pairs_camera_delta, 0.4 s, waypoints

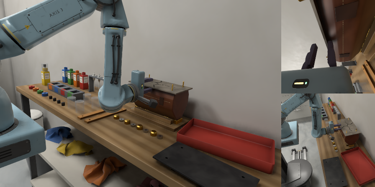R 33 -20 785, 66 -18 72, -6 96 29, 30. Base. Camera 350, 5 -96 -28

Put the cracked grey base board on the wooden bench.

position x=+3 y=-2 z=+2 rotation rx=-0.1 ry=+0.0 rz=+0.1 | base forward=+0 left=+0 turn_left=+0.0
